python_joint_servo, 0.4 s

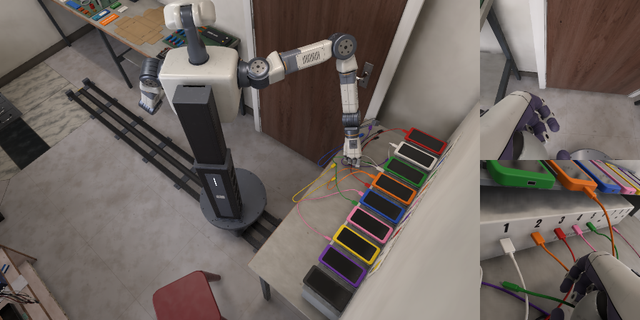R joints 110 65 133 96 -55 11 -15, -39 -676 830, 0 -17 -99, -100 -2 0, 11, tips 17 29 106, 17 66 108, 6 43 74, -10 40 66, -21 39 59. L joints 15 27 -27 126 52 -96 54, 365 63 946, -51 -44 -74, -86 21 46, 14, tips 17 -26 106, 17 -67 108, 7 -43 74, -10 -40 66, -21 -39 60. Torso joints 768. Base. Camera -869 -352 2104, 53 15 -84, 12 -99 -10
right.servo_j([1.914, 1.137, 2.321, 1.674, -0.961, 0.198, -0.258])
right.gripper.move(0.011)
right.move_thumb(0.017, 0.029, 0.106)
right.move_index(0.017, 0.066, 0.108)
right.move_middle(0.006, 0.043, 0.074)
right.move_ring(-0.010, 0.040, 0.066)
right.move_little(-0.021, 0.039, 0.059)
left.servo_j([0.257, 0.472, -0.472, 2.203, 0.906, -1.681, 0.948])
left.gripper.move(0.014)
left.move_thumb(0.017, -0.026, 0.106)
left.move_index(0.017, -0.067, 0.108)
left.move_middle(0.007, -0.043, 0.074)
left.move_ring(-0.010, -0.040, 0.066)
left.move_little(-0.021, -0.039, 0.060)
torso.move(0.768)
base.move(0.000, 0.000, 0.000)

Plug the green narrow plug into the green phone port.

right.servo_j([1.913, 1.138, 2.322, 1.674, -0.961, 0.198, -0.258])
right.gripper.move(0.003)
right.move_thumb(0.017, 0.033, 0.107)
right.move_index(0.019, 0.058, 0.109)
right.move_middle(0.006, 0.043, 0.075)
left.gripper.move(0.015)
left.move_thumb(0.017, -0.026, 0.107)
left.move_middle(0.007, -0.043, 0.075)
left.move_little(-0.021, -0.039, 0.059)
